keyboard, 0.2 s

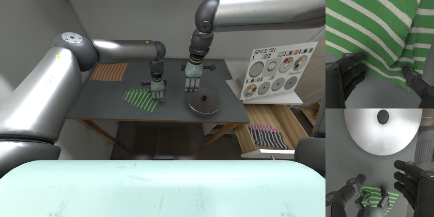R 140 431 416, 0 100 1, 0 1 -100, 52, tips 0 -36 145, 23 34 147, 0 34 146, -23 34 147. L -32 575 454, 0 100 -4, -4 4 100, 67, tips 0 50 143, 23 -35 147, 0 -35 147, -23 -35 147. Base. Head 0 58. Camera 1372, 0 85 53, 100 0 0

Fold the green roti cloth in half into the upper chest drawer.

L> z12 thumb 0 -8 3 index 0 -7 0 middle 0 -7 0 ring 0 -7 0
